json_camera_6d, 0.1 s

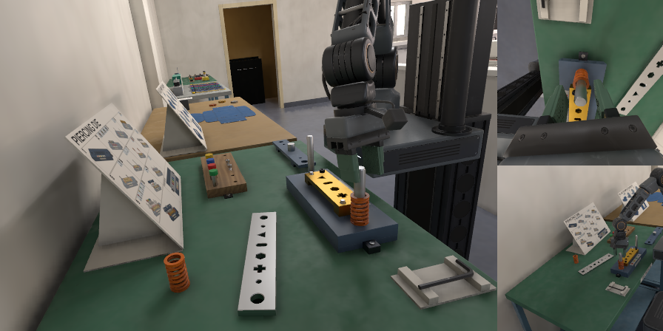R 203 10 571, 18 96 19, -89 25 -38, 44. Base. Camera 371, -11 -93 -34
{"arm": {"position": [0.203, 0.010, 0.571], "rotation": [0.414, 0.102, -0.904, -0.892, 0.245, -0.381], "gripper": 0.044}, "base": [0.000, 0.000, 0.000]}

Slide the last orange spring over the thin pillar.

{"arm": {"position": [0.194, -0.015, 0.560], "rotation": [0.415, 0.102, -0.904, -0.891, 0.246, -0.381], "gripper": 0.048}, "base": [0.000, 0.000, 0.000]}
